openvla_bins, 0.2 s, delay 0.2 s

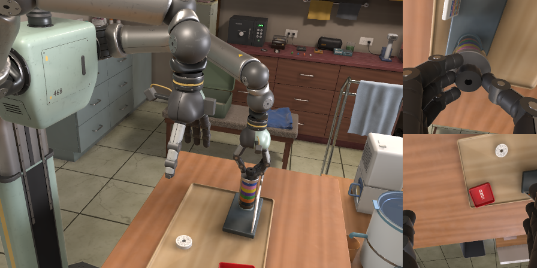R -35 40 764, -6 89 44, 35 -40 85, 126, tips 0 -75 145, 23 74 147, 0 74 147, -23 74 147. L 155 110 1132, -6 90 44, -99 -10 7, 27, tips 0 22 145, 23 -16 146, 0 -23 147, -23 -18 146. Base. Camera 760, 6 -90 -44

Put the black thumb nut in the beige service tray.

128 128 128 128 128 128 255 128 128 128 128 128 128 128 128 128 128 128 128 128 125 126 128 123 126 25 128 128 128 128 128 128 128 127 127 128 128 128 128 128 128
